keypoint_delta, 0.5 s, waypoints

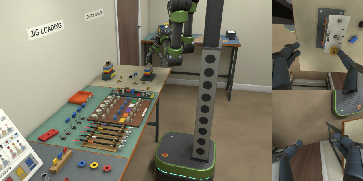R 349 569 2264, 0 100 0, -40 0 -92, 83, tips 0 -51 145, 12 50 147, -12 50 147. L 139 627 1921, 0 100 0, -95 0 30, 101, tips 0 63 145, 12 -56 147, -12 -55 147. Base. Camera 743, -1 41 91, 100 2 0

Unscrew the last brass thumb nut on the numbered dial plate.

R500496493499500502499501502t500500500i500500500m500500500 L523501505504500495496499504t500493501i500500500m500500500 B500502502
